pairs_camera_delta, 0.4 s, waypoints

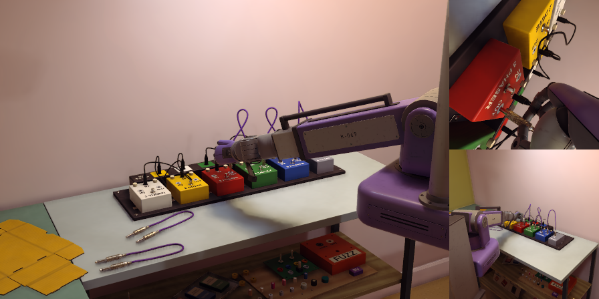R 22 30 1958, 23 5 97, -97 6 23, 0, tips 19 37 104, 19 57 103, 7 32 70, -8 28 64, -17 31 56. Base. Camera 797, -2 -94 -34

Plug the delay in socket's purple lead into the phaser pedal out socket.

position x=+1 y=+12 z=+6 grip=+1 thumb thumb_x=+3 thumb_y=+21 thumb_z=-14 index index_x=+5 index_y=-19 index_z=-16 ring ring_x=+0 ring_y=+0 ring_z=-1 little little_x=+1 little_y=+0 little_z=+1 | base forward=+0 left=+0 turn_left=+0.0
